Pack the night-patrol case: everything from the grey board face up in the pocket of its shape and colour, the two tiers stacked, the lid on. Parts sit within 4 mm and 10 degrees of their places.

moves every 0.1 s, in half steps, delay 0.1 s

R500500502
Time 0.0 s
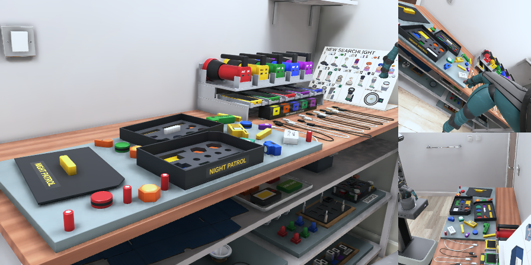C517 R612524443500600500447500584081t513490603i518589604m503590605e598488351

Rt500499500i500502500
Rt500493497i500508496m500505498
Rt500486493i500516491m500512493
Rt499483489i500521487m500515491
Rt500485488i500515489m500514490
Ri500511491m500510492
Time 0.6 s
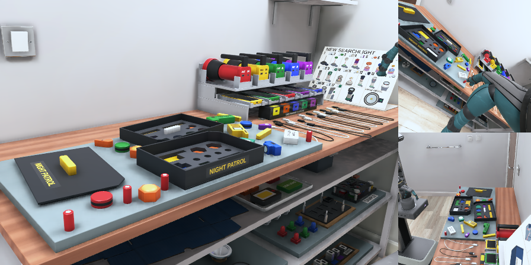C517 R612524443500600500447500585081t512478598i518600599m503599600e598488351

Ri500506493m500507494
Ri500502496
Ri500498501m500500499
R492506501500498500500t500505505i500489509m500492506
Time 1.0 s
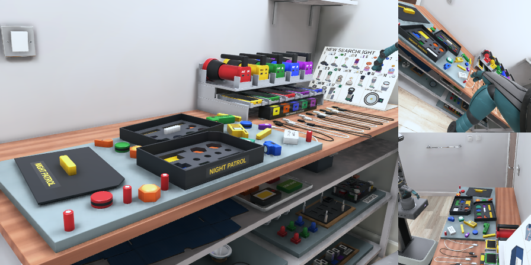C517 R612524443500600500447500585081t512469589i518611590m503610592e598488351

R480514502500494500500t500510509i500488509m500488509
R456536502500488500500t500511509i500487509m500489509
R430566502500480500500t500509506i500486508m500488508
R400592501500472500500i500488507m500488506
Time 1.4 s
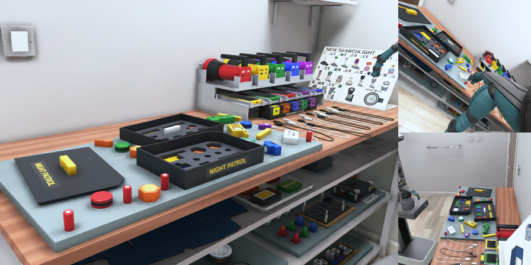C517 R609526443500600500444500583081t512477596i518599598m503600599e598488351

R378610501500464500500t500505502i500487505m500487504
R365616500500462500500t500505502i500487502m500488502
R365620500500460500500t500507504i500488501m500490501
R382618501500466500500t500507504m500488500
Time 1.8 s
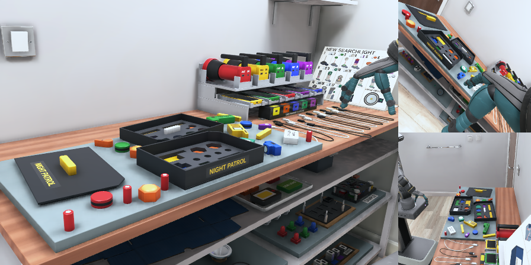C517 R590544443500600500429500571081t512484600i518583606m503586605e598488350

R404616501500472500500t500509503i500493499m500489500
R436598500500482502500t500512502i500497500m500495500
R464574501500490502500t500513501i500496500m500496500
R484542501t500511500
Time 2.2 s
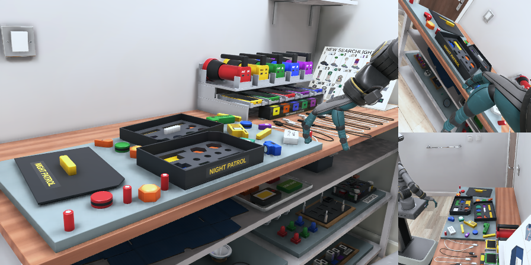C517 R572564443500600500418500557068t512493604i518573605m503574605e597487358

R496520500500498500500t500509499
Rt500502501i500496500m500497500
Rt501513500i500490499m500494499
Rt500503500i500499500m500499500
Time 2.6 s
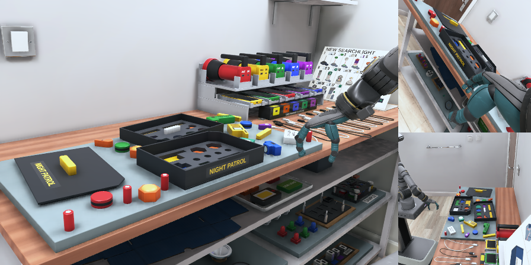C517 R570570442500600500416500555054t513505605i518571606m503572605e596487361

Rt501512499i500496500m500498500
Rt500496499i500506500m500503500
hold
R498498504
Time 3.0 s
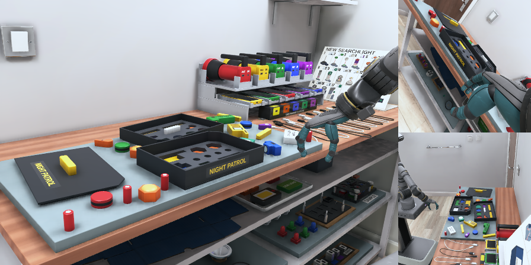C517 R570569442500600500416500555042t513513605i518567606m503569605e596487361

hold
hold
hold
hold
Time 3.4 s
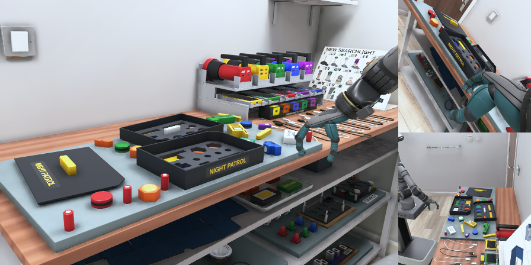C517 R570569443500600500416500555051t513507604i518571605m503571605e596487361

B503499501
B511495505
B523489510
B536483515
B546479519
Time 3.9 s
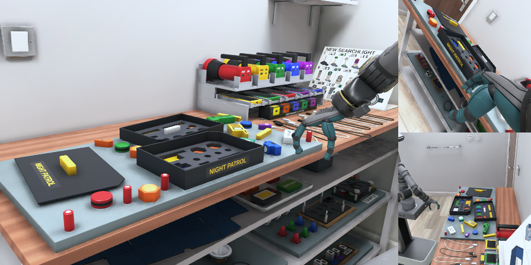C517 R568569446500600500416500554051t513507604i518571605m503571605e596487366

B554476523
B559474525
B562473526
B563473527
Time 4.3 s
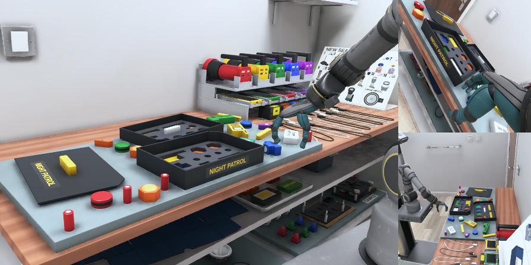C517 R558569467500600500413500549051t513507604i518571605m503571605e591487387

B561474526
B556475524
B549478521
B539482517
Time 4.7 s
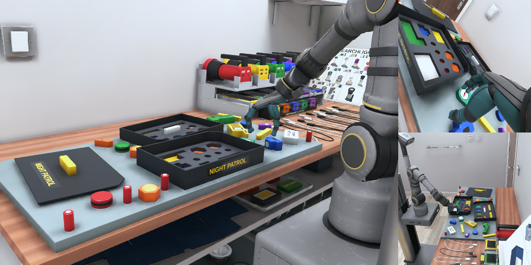C517 R545569490500600500409500542051t513507604i518571605m503571605e583487413

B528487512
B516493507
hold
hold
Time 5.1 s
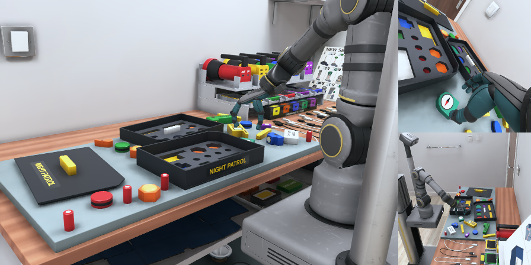C517 R537569501500600500408500539051t513507604i518571605m503571605e579487425

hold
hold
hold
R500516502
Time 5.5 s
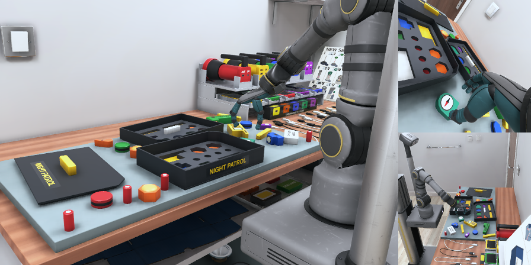C517 R537569501500600500408500539051t513507604i518571605m503571605e579487425

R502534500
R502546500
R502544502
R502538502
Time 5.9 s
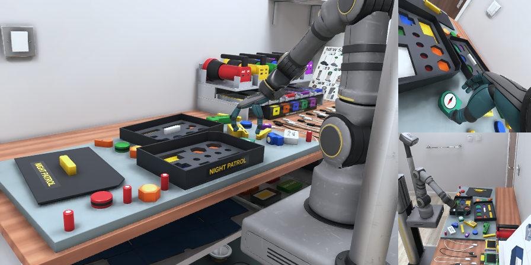C517 R538574501500600500408500539051t513507604i518571605m503571605e578488427

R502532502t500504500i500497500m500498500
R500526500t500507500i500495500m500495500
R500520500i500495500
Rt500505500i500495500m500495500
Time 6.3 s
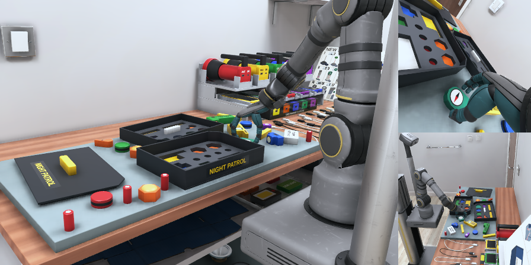C517 R538580501500600500408500539047t513510604i518569605m503570605e577488431

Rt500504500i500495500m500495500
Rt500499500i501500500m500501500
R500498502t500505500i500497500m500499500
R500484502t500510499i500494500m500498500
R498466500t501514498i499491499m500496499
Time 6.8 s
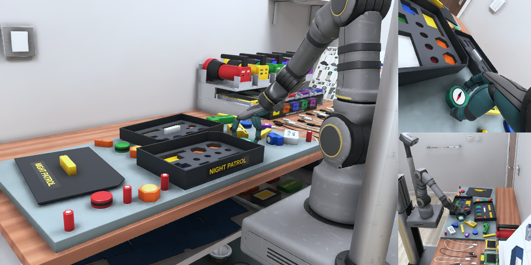C517 R538581501500600500408500539041t513513604i518566605m503567605e576488432

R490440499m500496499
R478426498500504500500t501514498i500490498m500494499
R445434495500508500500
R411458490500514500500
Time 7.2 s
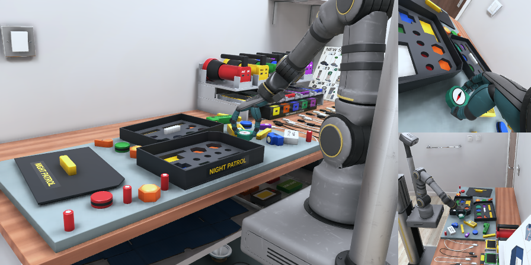C517 R536573500500600500408500539039t513514604i517565605m503566605e578488427

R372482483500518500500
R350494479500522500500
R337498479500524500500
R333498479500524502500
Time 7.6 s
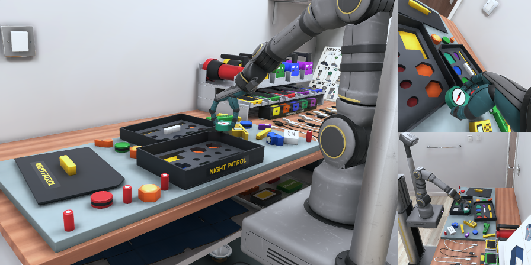C517 R518567498501600500412501548038t513514605i518564605m503565605e576488426

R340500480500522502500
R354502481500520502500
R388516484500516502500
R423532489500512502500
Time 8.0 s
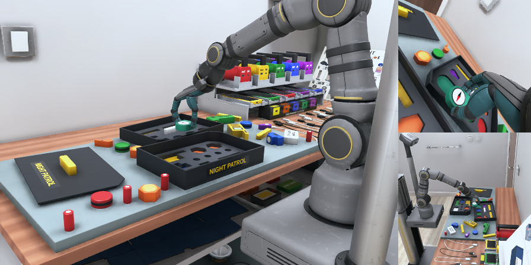C517 R490567494501600500419501559038t513514605i518564605m503565605e567490434

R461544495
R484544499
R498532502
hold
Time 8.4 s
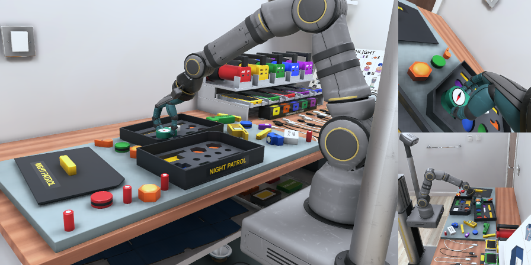C517 R480574493500600500423500563038t513514605i518564605m503565605e560492438

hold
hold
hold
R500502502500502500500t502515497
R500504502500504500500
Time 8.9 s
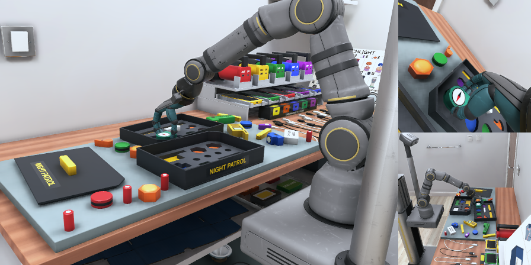C517 R480576493500600500423500563038t513514605i518564605m503565605e559493438

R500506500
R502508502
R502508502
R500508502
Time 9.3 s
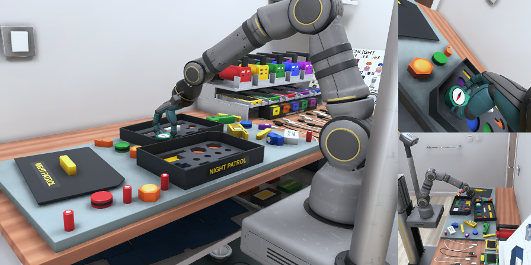C517 R480577493500600500424500565038t514514604i518565605m503565605e558493438

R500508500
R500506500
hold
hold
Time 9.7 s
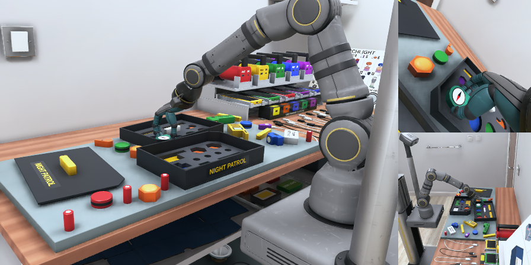C517 R480578493500600500424500565038t514514604i518565605m503565605e558493438

hold
Rt500507499i499495499m500498499
Rt500499500i500499500m500499500
Ri500501500m500501500
Rt500499500i500502500m500502500
Rt500499500i500503500m500503500
R500496500t500498500i500503500m500503500
R498484500t500497500
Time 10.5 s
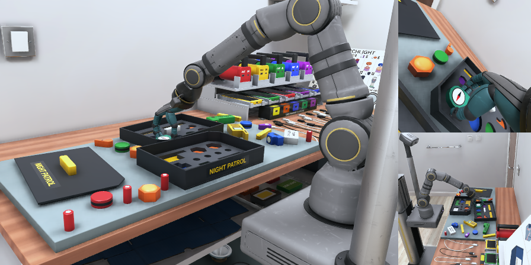C517 R480578493500600500424500565043t513512605i518567605m503568605e558493438

R492470499500502500500i500502500
R475460492500508500500m500501500
R452458482500514500500
R421470471500524500500
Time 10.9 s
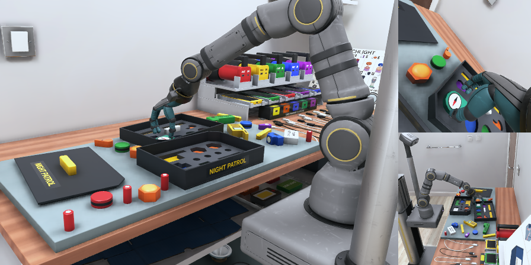C517 R478573492500600500425500567048t513509605i518569605m503569605e558493437

R396484463500532500500t499500500
R388496462500534500500
R396500465502532500500
R423500473502524502500
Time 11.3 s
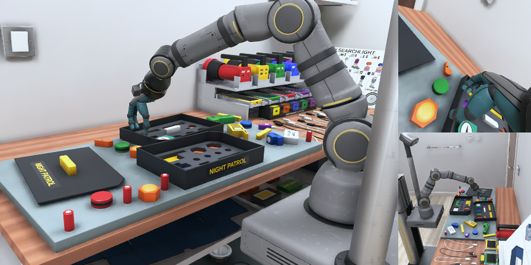C517 R460571486501600499438501579048t513509605i518570605m503569605e547497435

R448500481502518502500
R475498490
hold
hold
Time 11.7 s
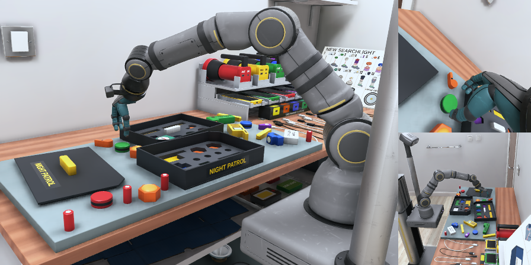C517 R451571482500600501447500585048t512509605i518570605m503569605e538503433

hold
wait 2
R502500504
hold
hold
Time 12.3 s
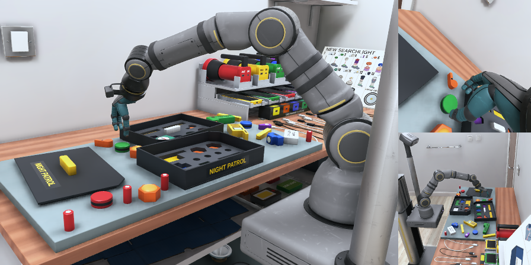C517 R451571482500600501447499584048t512509605i518570605m503569605e538503433

hold
R500514500498500500500
R500528500
R500538500
R500538502
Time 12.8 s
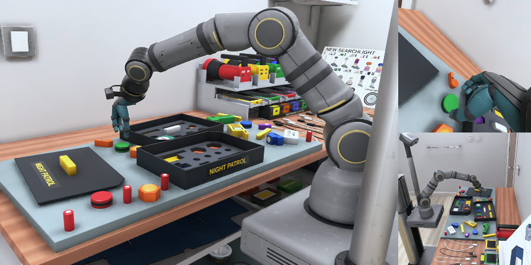C517 R451573482500600500447500585048t512509605i518570605m503569605e538503433

R500532502
R500528502t500503500i500497500m500497500
R502522502t500505500i500495500m500495500
R502516502t500505500i500495500
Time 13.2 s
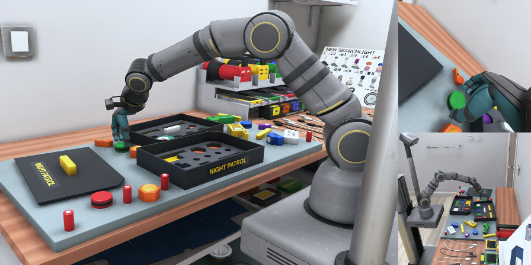C517 R451579482500600500447500585047t512509605i518569605m503569605e536505433

R502510502t500505500i500495500m500495500
Rt500504500i500495500m500495500
R500500500t500501500i500498500m500495500
R500496500i500499500m501500500
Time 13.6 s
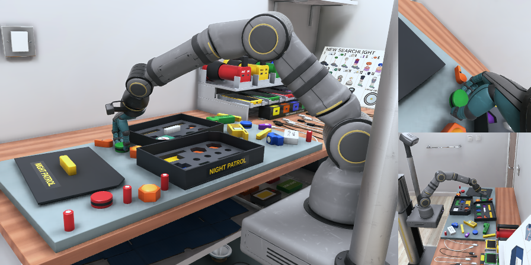C517 R451581483500600500447500585037t513514605i518564605m503563605e535506433

R500484500t500506499i500497499m500499499
R502466502t501512498i500494499m500498499
R509444507t501515498i499492499m500496499
R519430514500502500500t501514498i499492499
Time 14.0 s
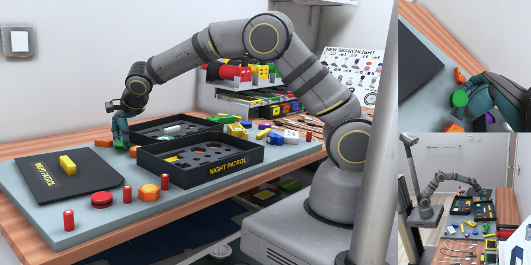C517 R451579482500600500447500585036t513515604i518563605m503563605e536505433

R547442532500506500500i499490499m500495499
R575462551500510500500i500490498m500494499
R605486571500514500500
R624496585500516500500
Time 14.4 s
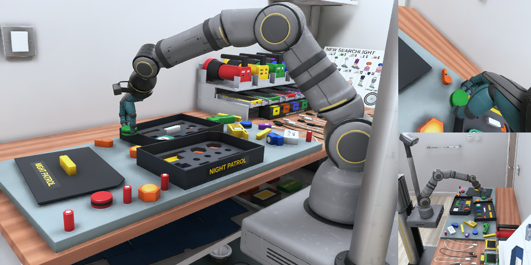C517 R458569487500600500449500586035t513516605i518563606m503563605e542500433

R635500592500516500500
R639500594500516498500
R630510589500516498500
R618522580500516500500
